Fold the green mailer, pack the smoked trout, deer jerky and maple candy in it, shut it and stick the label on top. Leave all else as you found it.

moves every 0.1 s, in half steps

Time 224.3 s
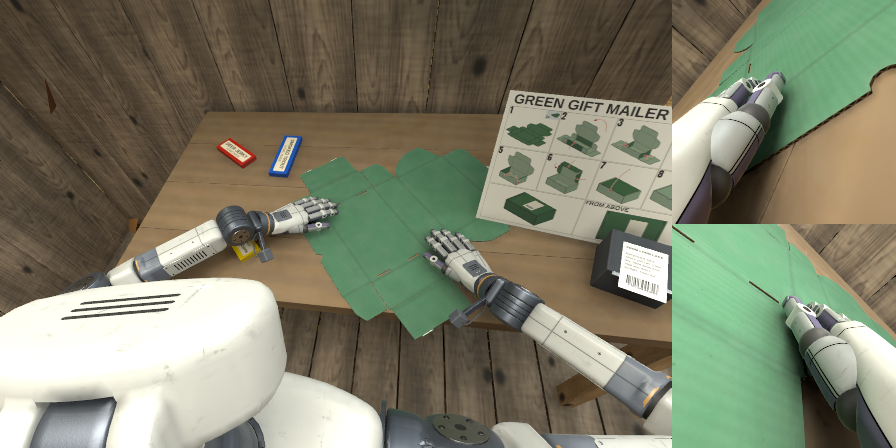C553 R543696356488594532466465587030t555604574i527644597m504653602r482645598l460623585e600632255 L457695391525595517418530451029t555396574i527357596m504347602r482355597l460377585e355657330

Rr500499501 Li500501500m501517515
Ri500498502m504476520 Li500499498
hold
Rr500498502 Li501498498
Li500500502
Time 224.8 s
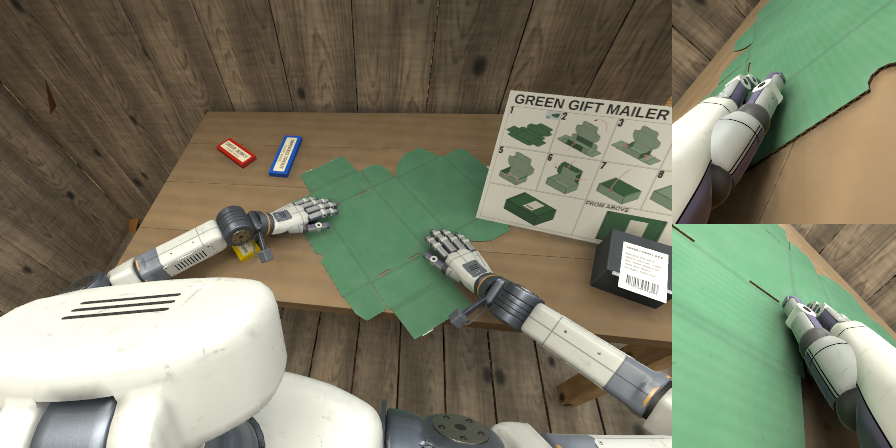C553 R543696356488594532466466587030t555604574i527644596m504654601r482646597l460623585e600632255 L457695391525595517418530451030t555396574i527356594m504346601r482355597l460377585e355657330

Ri500497503r500497503 Lm500518517
hold
Rm504475521 Li500501502
Ri500497504 Li500502502
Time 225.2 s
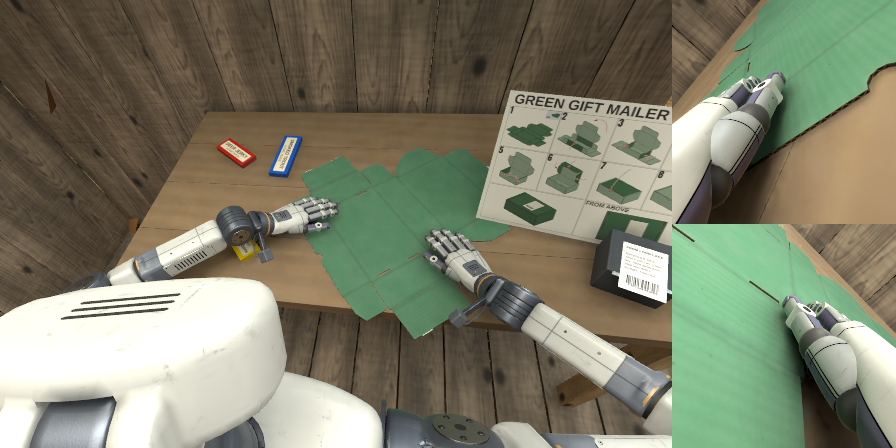C553 R543696356488594532466466587030t555604574i527644596m504654601r482645597l460623585e600632255 L457695391525595517418530451031t555396574i527355595m504346601r482354596l460377585e355657330

hold
Lm501519518
Rm504475520 Li500502503r500502502
Ri500497503r500498503 Li500502503m501519517
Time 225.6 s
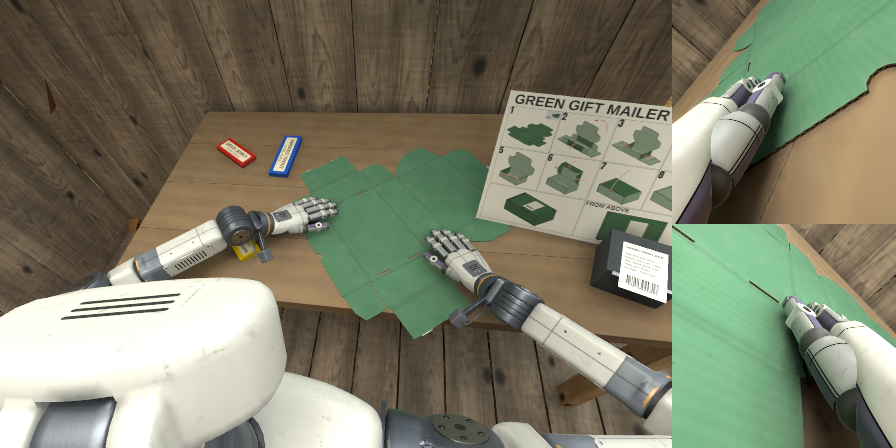C553 R543696356488594532466465587030t555604574i527644597m504653602r482645597l460623585e600632255 L457695391525595517418530451030t555396574i527356596m504346601r482355597l460377585e355657330

Lm501520517r501502502
Rm504475520
Rr500499502 Lr501502503
Lm502519517r500502503
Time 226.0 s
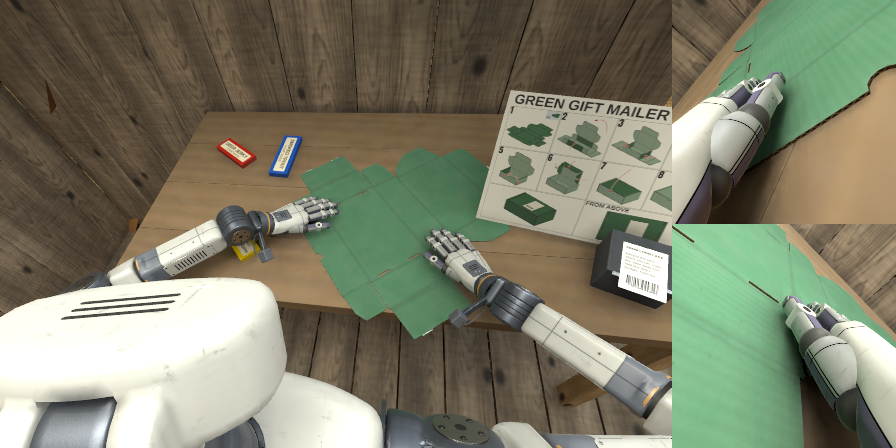C553 R543696356488594532466465587029t555604574i527643597m504653602r482645598l460623585e600632255 L457695391525595517418530451030t555396574i527356596m504347602r483355598l460377585e355657330

Rr501498503 Li500502502r500501502
Rr501497503
Rr500498502
Rr500499500 Li500502503r500503504
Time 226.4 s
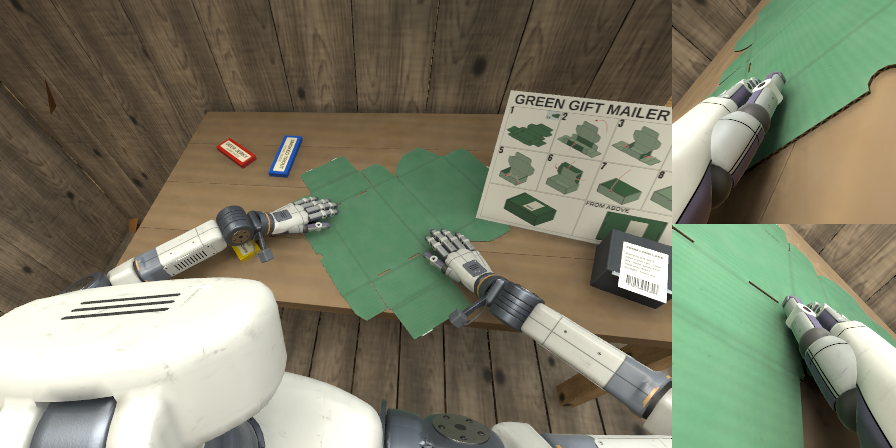C553 R543696356488594532466465587029t555604574i527643597m504653602r482645598l460623585e600632255 L457695391525595517418530451030t555396574i527356596m504346602r483355598l460377585e355657330

Rr500499501 Lr500504504
Rr500498502 Li500502502r500505505
Li500502502r499501500
Lr499500499
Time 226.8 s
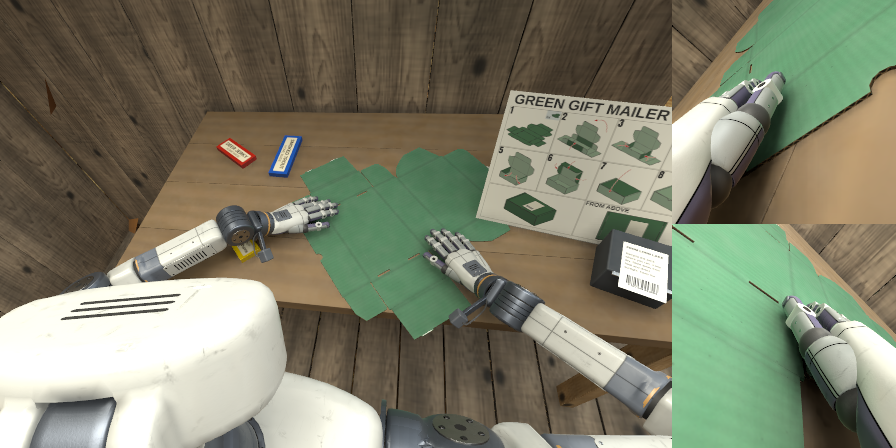C553 R543696356488594532466465587029t555604574i527643597m504653602r482645597l460623585e600632255 L457695391525595517418531451029t555396574i527357598m504348603r483357600l460377585e355657330

Li500502501m501517515r499500498
Lr499500498
Lr499500498
Lm501517515r499500497
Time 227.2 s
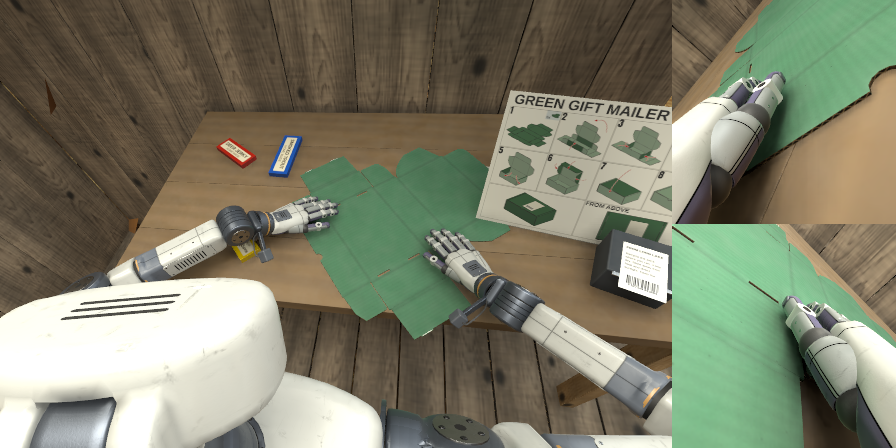C553 R543696356488594532466465587029t555604574i527643597m504653602r482645597l460623585e600632255 L457695391525595517418531451029t555396574i527358597m504347603r483356599l460377585e355657330

Ri500498503 Li500501501
Rm504476519 Li500500501m501517515r499500497
Lr500498497
Ri500497503 Li499502502r500499500
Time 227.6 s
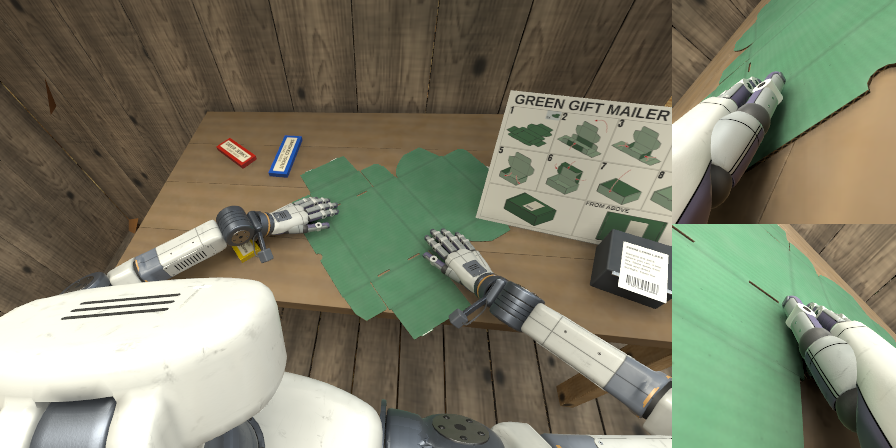C553 R543696356488594532466465587030t555604574i527644597m504653602r482645597l460623585e600632255 L457695391525595517418530451030t555396574i527356596m504346601r482355595l460377585e355657330

Ri500496504r501498502 Li499503503r501499501
Ri500497503 Lr501501502
Ri500498502 Li500503504
Lr500501501
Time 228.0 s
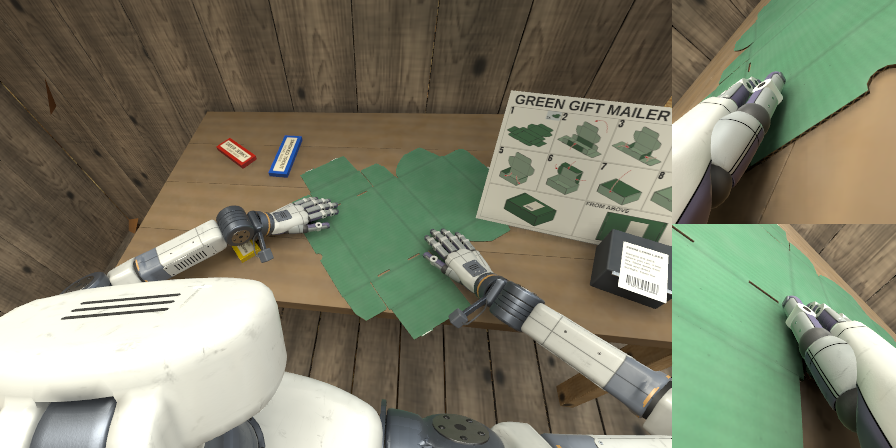C553 R543696356488594532466465587029t555604574i527644597m505653602r483645597l460623585e600632255 L457695391525595517418530451030t555396574i527356596m504346601r483355596l460377585e355657330

Rr500498503 Lr500499500
Lm502519516r500501502
Ri500497503m503476520 Lr500501501
Rr500498502
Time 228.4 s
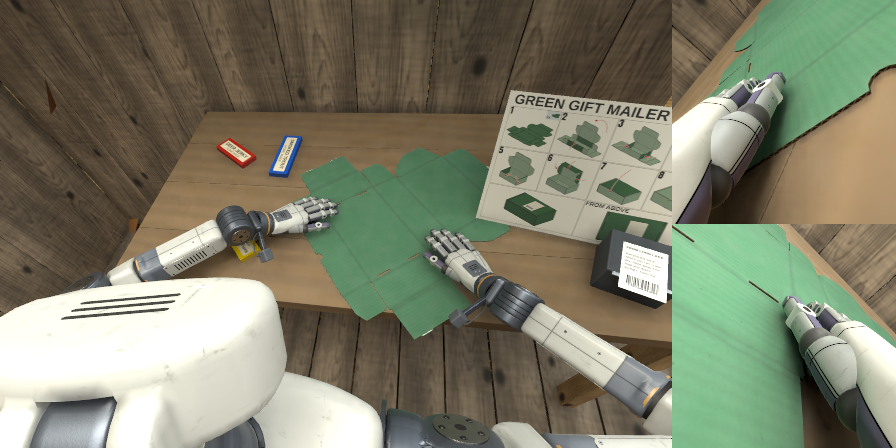C553 R543696356488594532466465587030t555604574i527644596m505653602r483645597l460623585e600632255 L457695391525595517418530451030t555396574i527356597m504347602r483355597l460377585e355657330

hold
Lm501519516
Lm501519517r500501501
hold
Lm501519517r500501501
Ri500497504r500497503 Lr500501502
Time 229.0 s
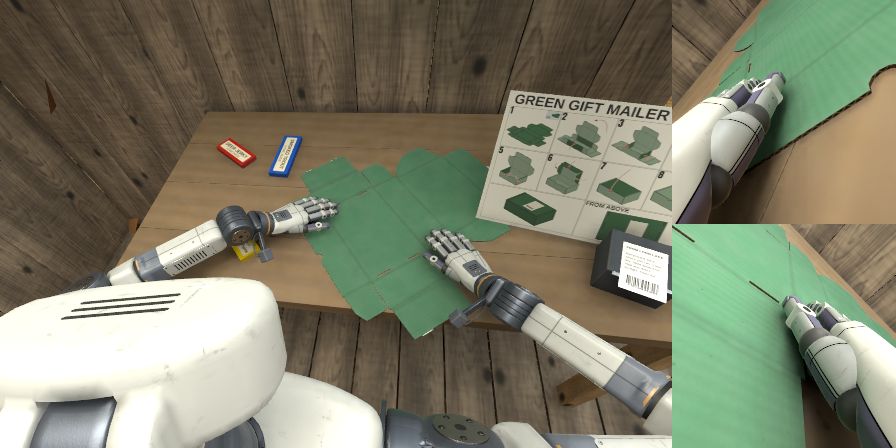C553 R543696356488594532466466587030t555604574i527644596m504654601r482645597l460623585e600632255 L457695391525595517418530451029t555396574i527356597m505347602r483355597l460377585e355657330

hold
Lm501519517r500501501
Lr500501501
hold
hold
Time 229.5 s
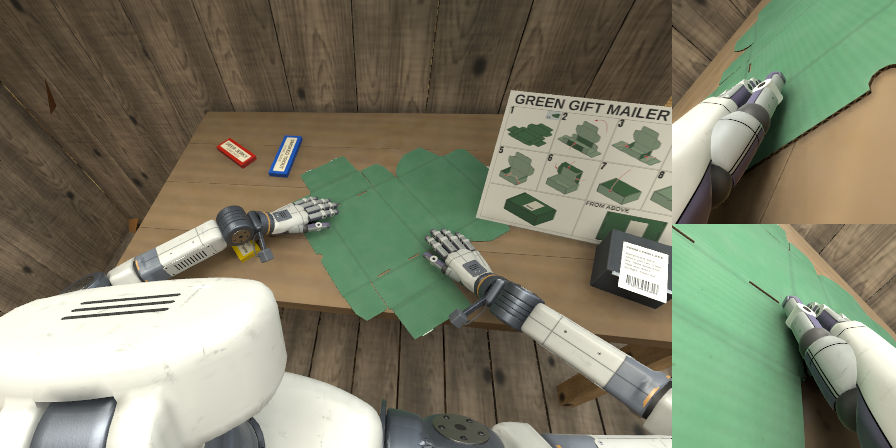C553 R543696356488594532466465587030t555604574i527644597m504653602r482645597l460623585e600632255 L457695391525595517418530451030t555396574i527356597m505347602r483355597l460377585e355657330

Rm504475521
Ri500497503
hold
hold
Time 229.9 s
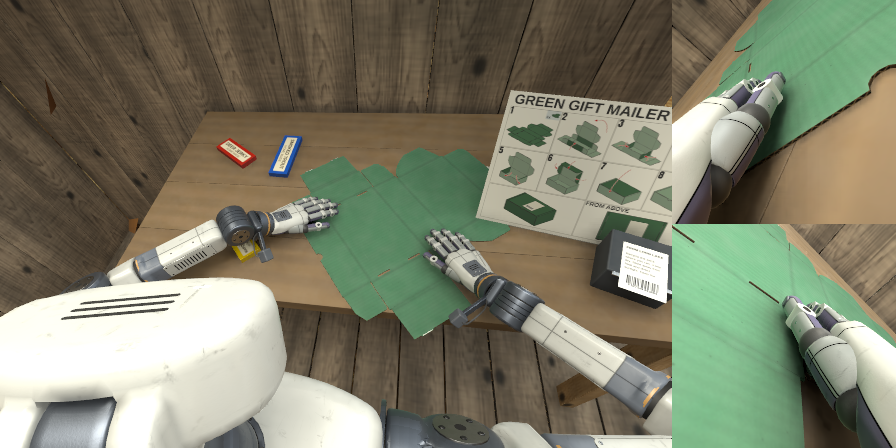C553 R543696356488594532466465587030t555604574i527644597m504654602r482645597l460623585e600632255 L457695391525595517418530451030t555396574i527356597m504347602r483355597l460377585e355657330

Rr500497503 Lr499501501
hold
Rm503476520r500497504 Lm501519516
Rr500497504
Rr500497503
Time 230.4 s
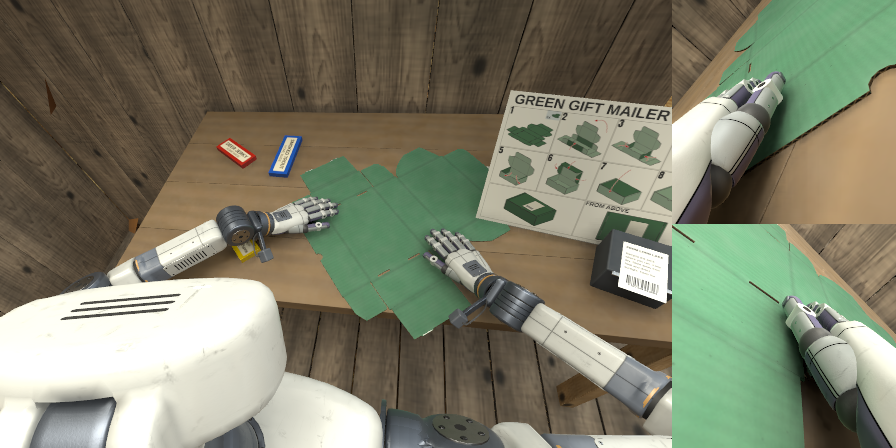C553 R543696356488594532466465587030t555604574i527643597m504654602r482645598l460623585e600632255 L457695391525595517418530451029t555396574i527357597m504347602r482355597l460377585e355657330

Li500503503r501500501
Rr500498503
Rr500497504 Lr501500500
Rr500497503
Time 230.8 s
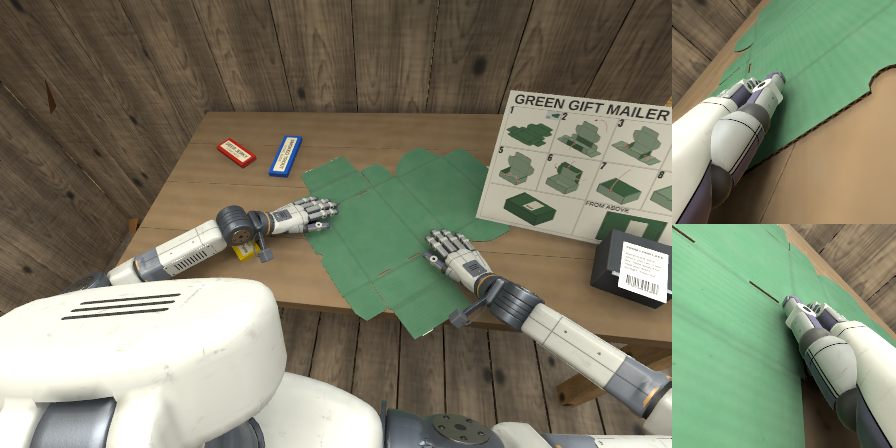C553 R543696356488594532466465587030t555604574i527643597m504654602r482645598l460623585e600632255 L457695391525595517418530451029t555396574i527357597m504347602r482355598l460377585e355657330

Rm504476519r500496504
Rr500498502 Lm501518516
Rr500498503
hold
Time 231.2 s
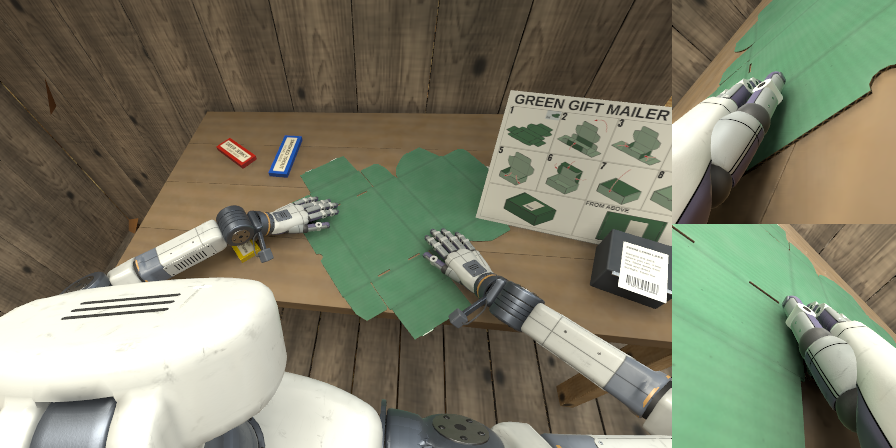C553 R543696356488594532466465587029t555604574i527643597m504653602r482645597l460623585e600632255 L457695391525595517418530451029t555396574i527357597m505347602r483356598l460377585e355657330

Rr500498502 Lr499499498
Rr501494506 Lr499499498
Rr501495505 Li500502503m500517516r499499498
Rr500498502 Lr499499497
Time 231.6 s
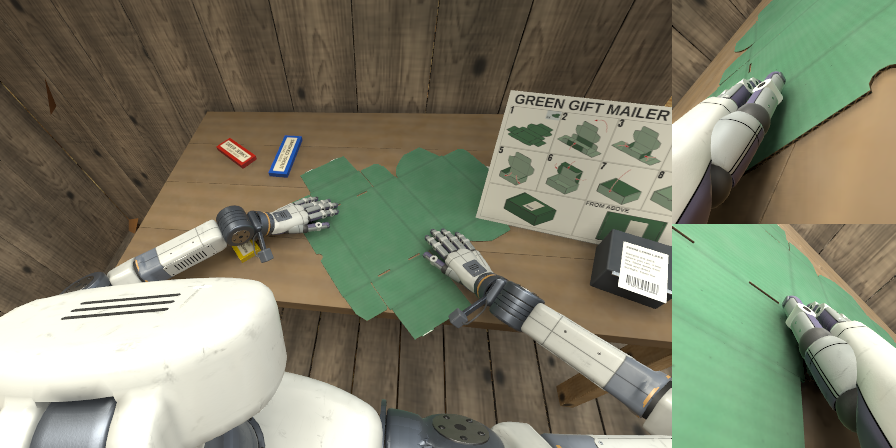C553 R543696356488594532466465587029t555604574i527643597m504653602r482644598l460623585e600632255 L457695391525595517418530451029t555396574i527357597m504347602r482355598l460377585e355657330

Ri500497503 Lr499499497
Lr500498496
Rr501498502 Li500503503m501516515r500499496
Ri500497504 Lr500498495
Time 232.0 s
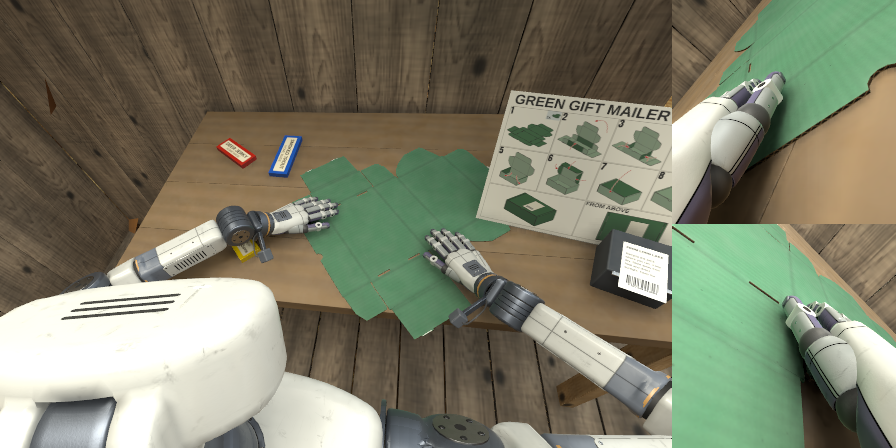C553 R543696356488594532466465587029t555604574i527643597m504653602r482645597l460623585e600632255 L457695391525595517418530451030t555396574i527356597m504346602r482354597l460377585e355657330

Li500503502m501517516r500500498
Lr500501502
Ri500497503 Li500503503r500502504
Ri500498503r500498502 Li500502503m501518516
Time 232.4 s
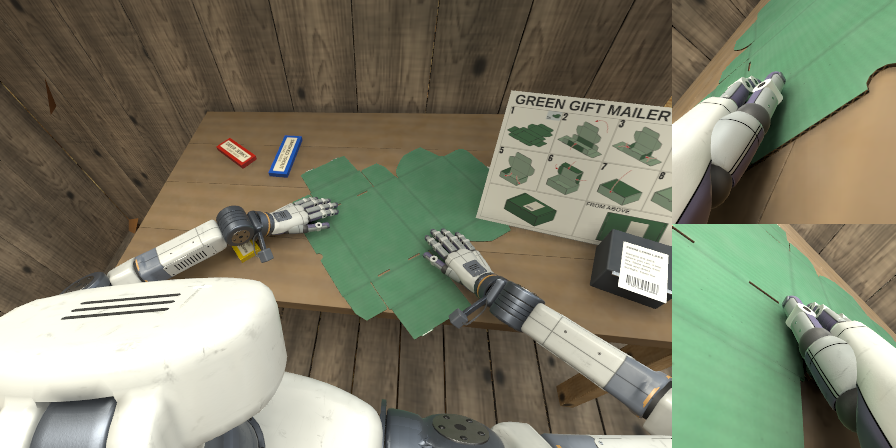C553 R543696356488594532466465587029t555604574i527643597m504653602r483645597l460623585e600632255 L457695391525595517418530451030t555396574i527356596m504346601r482355596l460377585e355657330

Ri500497503
Ri500498502 Li500503504r500501501
Ri500496504
Ri500497503m504477520r500498503
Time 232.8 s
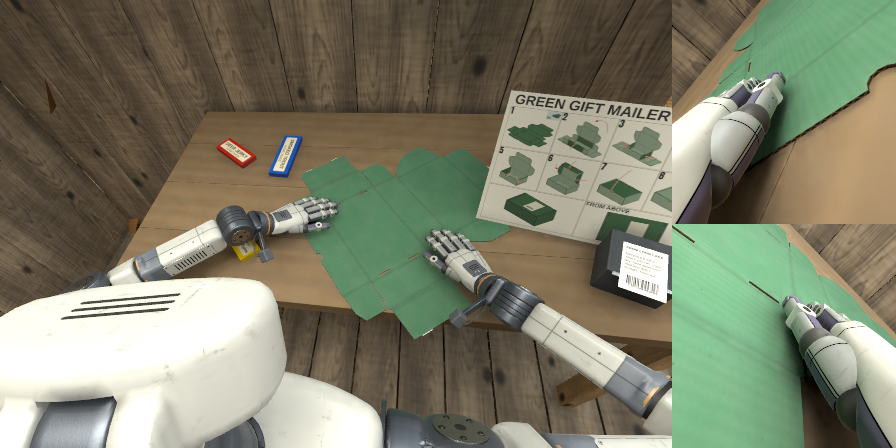C553 R543696356488594532466465587029t555604574i527644597m504653602r482645597l460623585e600632255 L457695391525595517418530451030t555396574i527356596m504346602r482355597l460377585e355657330

hold
Lr501501501
Rr500498502 Lm501518516
Rm504477520
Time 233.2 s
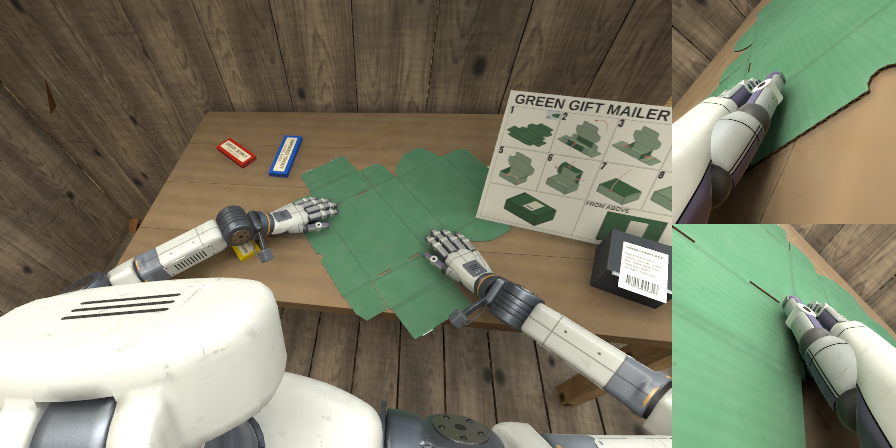C553 R543696356488594532466466587030t555604574i527644596m504654602r482645597l460623585e600632255 L457695391525595517418530451030t555396574i527356597m504346602r483355597l460377585e355657330

Rm504477519 Lr500501502
Rm504478519r500497503 Li500503504
Lr500501501
Ri500497504m504477519
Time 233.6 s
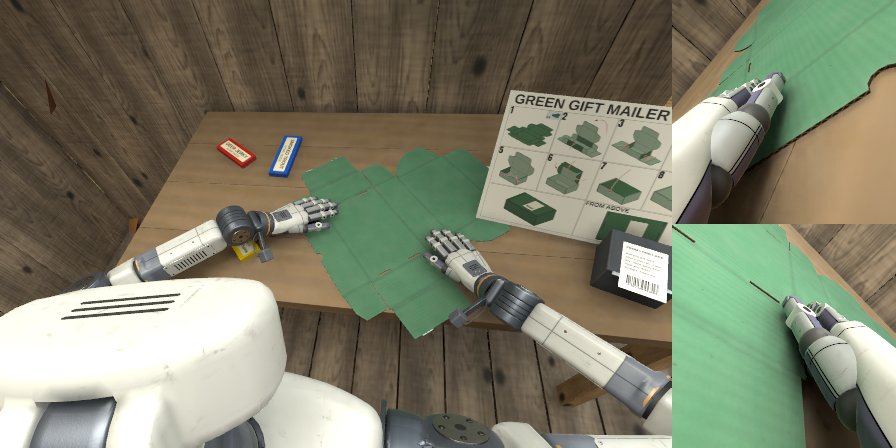C553 R543696356488594532466466587030t555604574i527644596m504654602r482645597l460623585e600632255 L457695391525595517418530451030t555396574i527356597m504347602r483355597l460377585e355657330

Li500506506
Li500507506
Rm504476519 Li500506505m501518515r499500501
Li500503502
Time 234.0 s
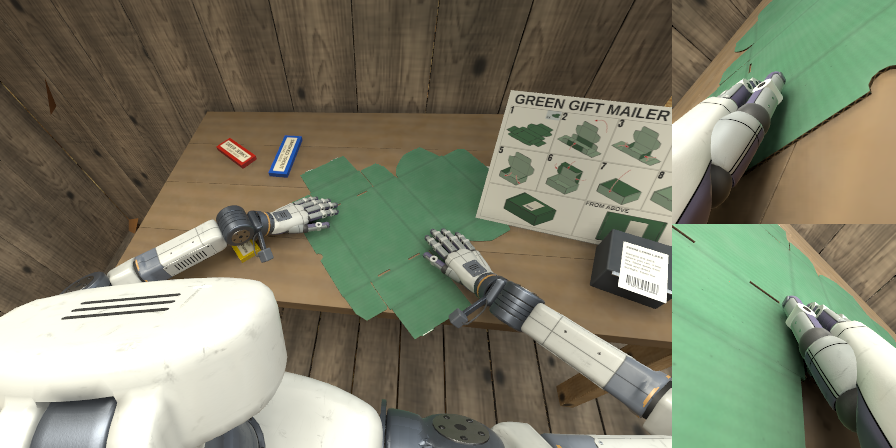C553 R543696356488594532466465587030t555604574i527644597m504653602r482645597l460623585e600632255 L457695391525595517418530451029t555396574i527358597m504347602r482355597l460377585e355657330

hold
Li500504504r500499499
Ri501497503 Li500504504m501519516r501500500
Rm504476520
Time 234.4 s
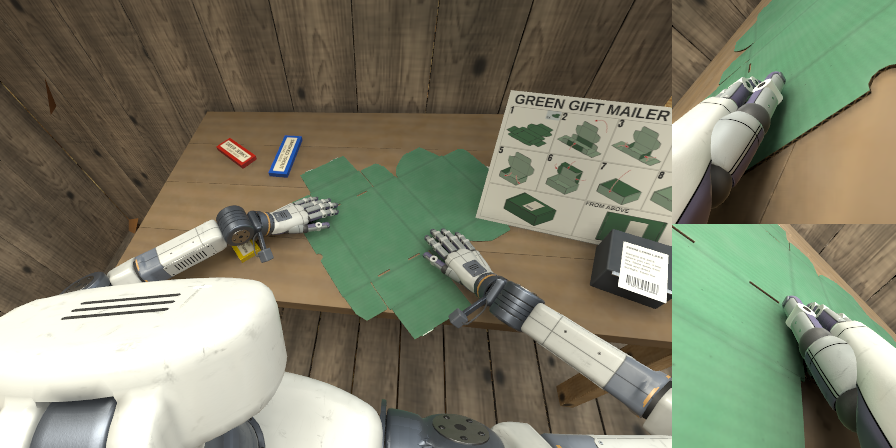C553 R543696356488594532466465587029t555604574i527644597m504653602r482645597l460623585e600632255 L457695391525595517418530451029t555396574i527357597m504347602r482354597l460377585e355657330

Ri501498502 Li500503504r500499498
Ri500497503 Lr500499499
Rm504476520 Lm501519517r500501500
Li500503503
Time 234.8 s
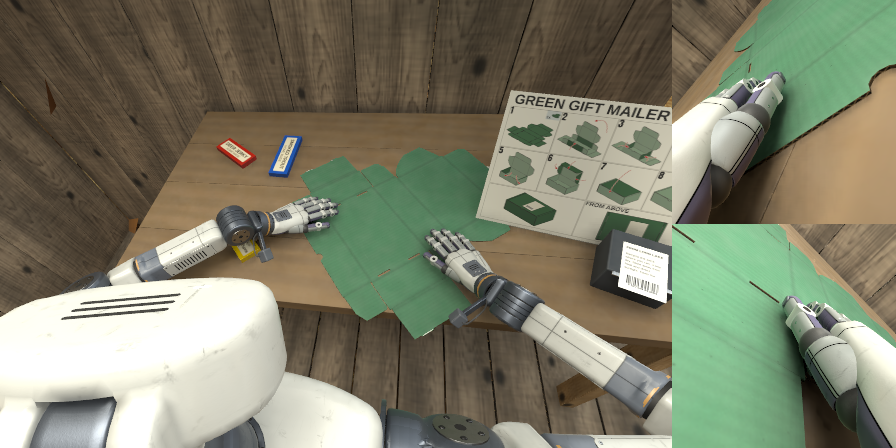C553 R543696356488594532466466587030t555604574i527644597m504654602r482645597l460623585e600632255 L457695391525595517418530451029t555396574i527357597m504347602r483355597l460377585e355657330

Li500502503r500501501
Rr501498503 Lm501518516
hold
Li500502502m501518516
Rr500498503
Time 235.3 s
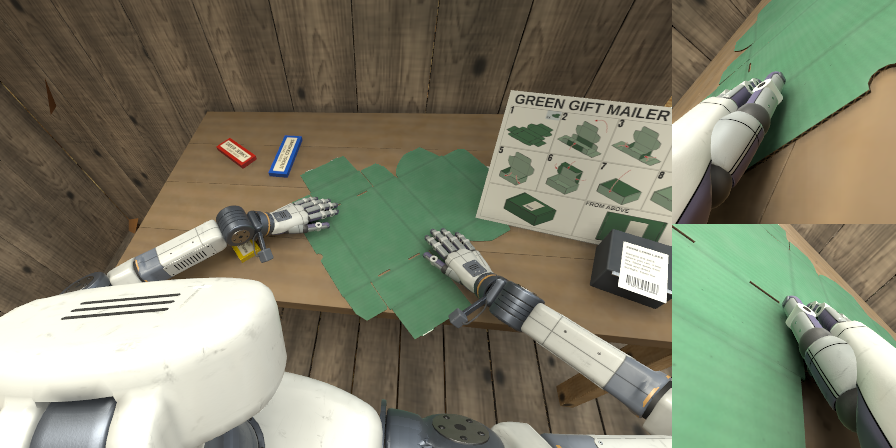C553 R543696356488594532466466587030t555604574i527644596m504654601r483645597l460623585e600632255 L457695391525595517418530451030t555396574i527356597m504347602r483355597l460377585e355657330

Rr500498502
Li500503503
Rr500497503
Ri500497504
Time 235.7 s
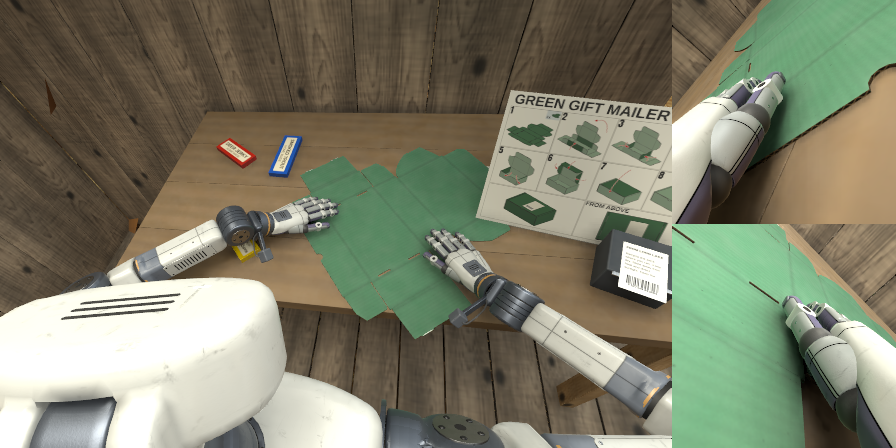C553 R543696356488594532466465587029t555604574i527643597m504653602r483644598l460623585e600632255 L457695391525595517418530451030t555396574i527356597m504347602r483355597l460377585e355657330

Rr500499501
Ri500497503r500499501
Ri500498502
Ri500497502
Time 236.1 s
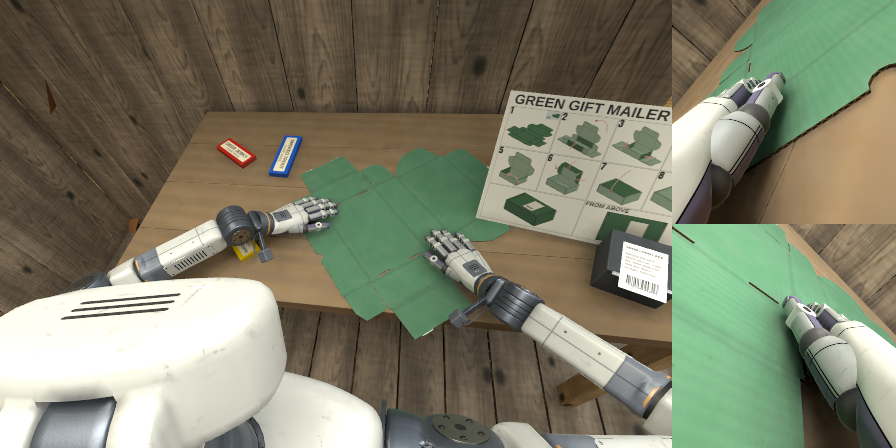C553 R543696356488594533466465587029t555604574i527643597m504653602r483644599l460623585e600632255 L457695391525595517418530451029t555396574i527357597m505347602r483355597l460377585e355657330

Rr500499500
Rr500499500
Ri500498503m503477519r500499499 Lm500518517
Ri500499502r500499499
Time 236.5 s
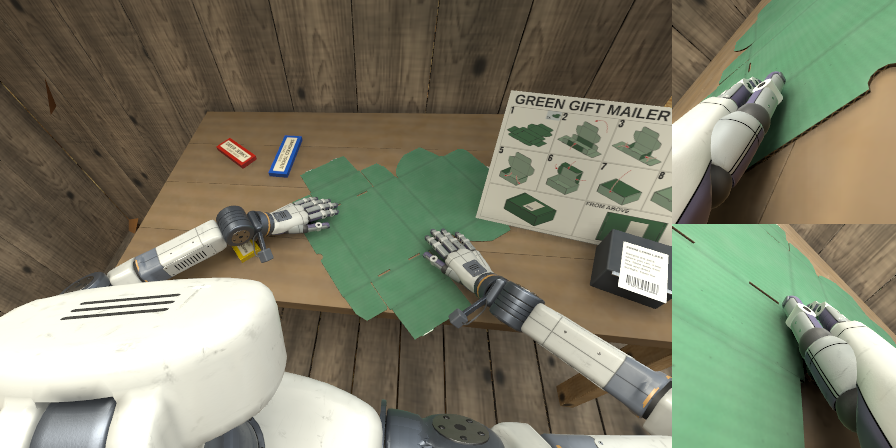C553 R543696356488594533466465587029t555604574i527643597m504653602r483644599l460623585e600632255 L457695391525595517418530451030t555396574i527356596m504346602r483355597l460377585e355657330

Ri500498503r500500498
Rm504478519r499501497 Lm501517516
Rr499502496 Li500503504m501518516r500501501
Rr499502495
Rr499503494
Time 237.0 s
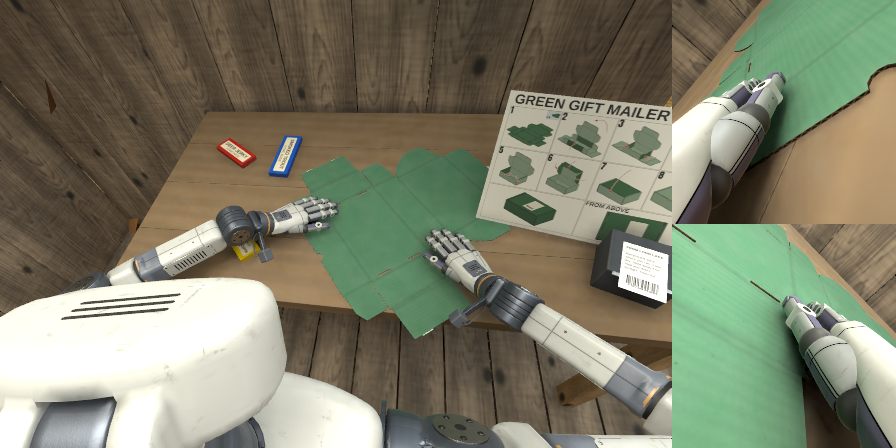C553 R543696356488594532466466587030t555604574i527644596m504654601r482646595l460623585e600632255 L457695391525595517418530451030t555396574i527356597m504347602r483355597l460377585e355657330

Rm504478519r500503494 Li500503503m501517516
Rm504476520r501499502 Li500502502
Ri500496504r501498504 Lm501517515
Rm504477520 Li500503503m501516515
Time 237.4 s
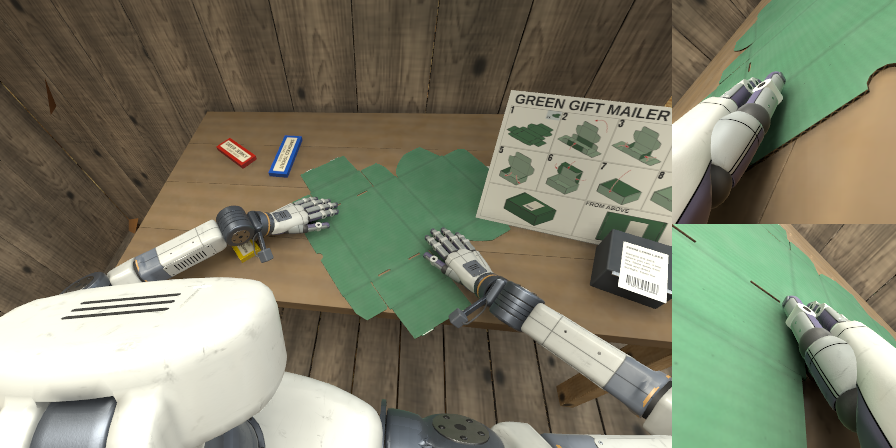C553 R543696356488594532466466588030t555604574i527644596m504654601r482647595l460623585e600632255 L457695391525595517418530451030t555396574i527356596m504346602r483355597l460377585e355657330

Rm504476520r500498503
Ri500496505 Lm501517515
Li500503504
Rm504475520
Rr500498502 Lm501518516
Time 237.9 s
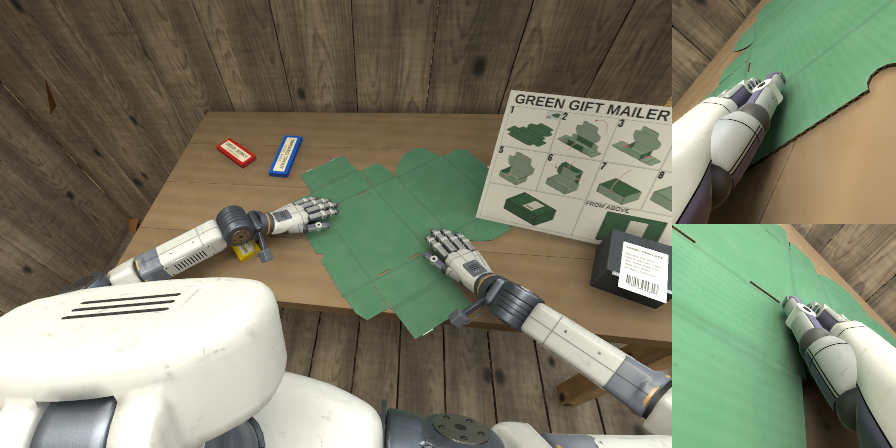C553 R543696356488594532466466587030t555604574i527644597m504654601r482646597l460623585e600632255 L457695391525595517418530451030t555396574i527356597m504346601r483355597l460377585e355657330

Li500503503
Li500502503
Li500503503
hold
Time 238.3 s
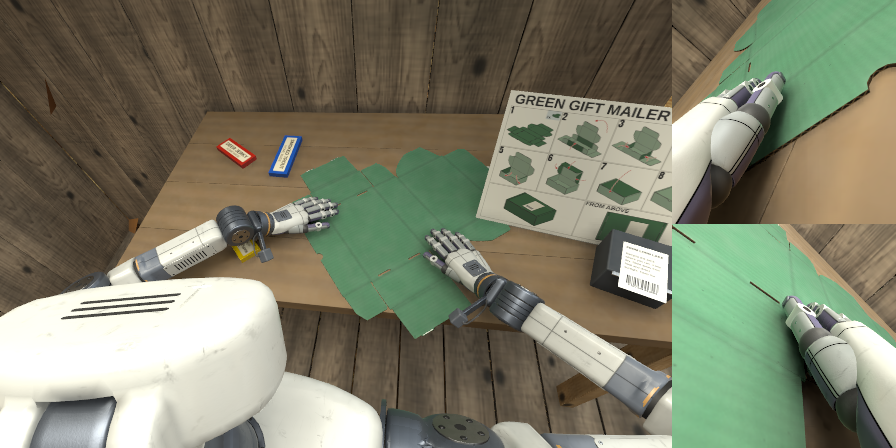C553 R543696356488594532466466587030t555604574i527644597m504653602r482645597l460623585e600632255 L457695391525595517418530451030t555396574i527356597m504346602r483355597l460377585e355657330

Li500504504
hold
Rr500498502
Lm501518516
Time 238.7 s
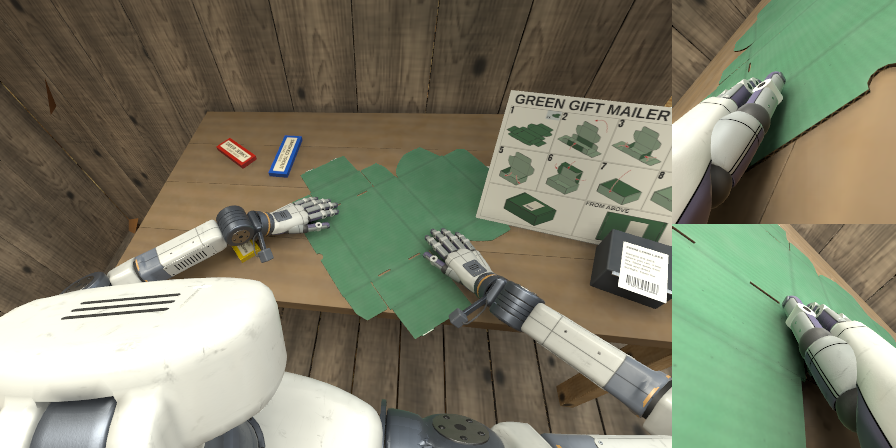C553 R543696356488594532466465587029t555604574i527644597m504653602r482645597l460623585e600632255 L457695391525595517418530451030t555396574i527356597m504346602r483355597l460377585e355657330

Ri501496503m504476520
Rr500498503 Lr499501501
Li499503504
hold
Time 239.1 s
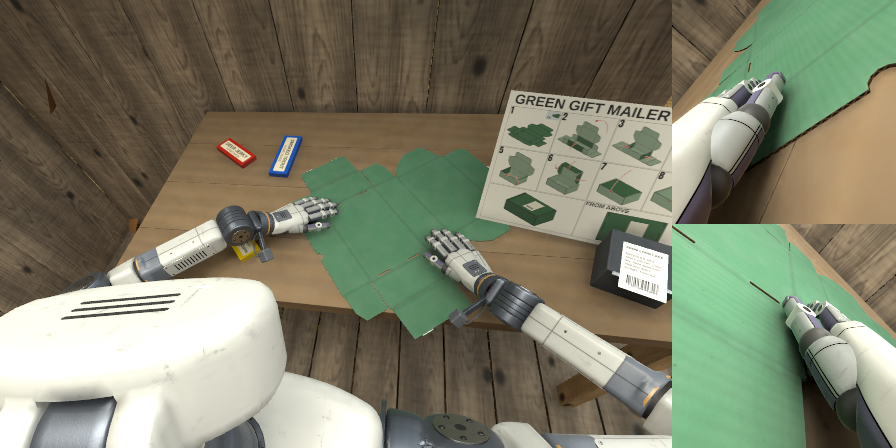C553 R543696356488594532466466587029t555604574i527643596m504654602r482645597l460623585e600632255 L457695391525595517418530451030t555396574i527356597m504346602r482355597l460377585e355657330

Ri500498503r500498502 Lr500501501
Li500504504
Ri500497504
Ri500496505m504475521 Li500504503
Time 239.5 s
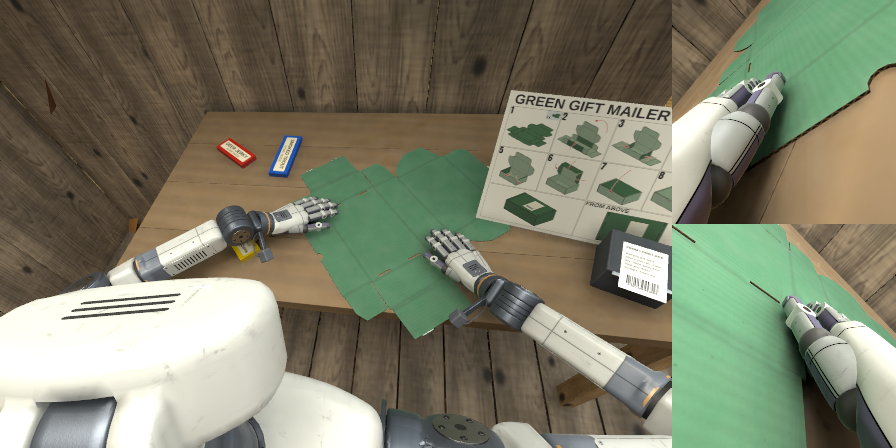C553 R543696356488594532466466587030t555604574i527644596m504654601r482645597l460623585e600632255 L457695391525595517418530451030t555396574i527357597m504347602r482355597l460377585e355657330

Lr501501501
Rr500498503 Li500503503
Li500504504
hold
